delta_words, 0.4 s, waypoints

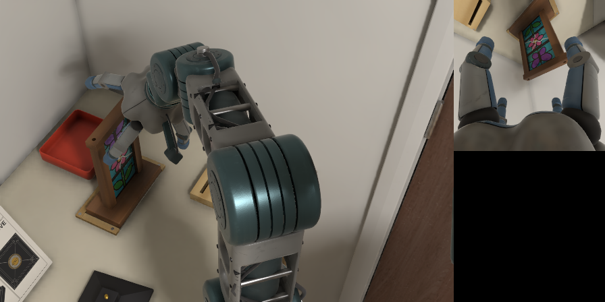R -143 806 742, -35 82 46, -82 -51 28, 160, tips 0 -93 158, 93 0 158, 0 93 158, -93 0 158. Base. Camera 1064, 1 77 63, 100 -1 0

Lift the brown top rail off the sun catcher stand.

R left 7 up 18 near 11 tipaway 2 ccw 30 tipright 7t500500500i500500500m500500500r500500500 B500500500
